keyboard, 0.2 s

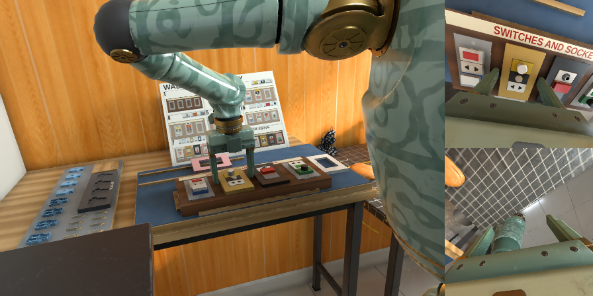R 693 294 825, 0 100 0, 99 0 -12, 110. L -1 336 713, 0 100 0, 97 0 24, 81. Base. Camera 408, -3 34 94, 100 8 0

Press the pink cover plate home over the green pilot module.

L> a4 r18 w11 q6
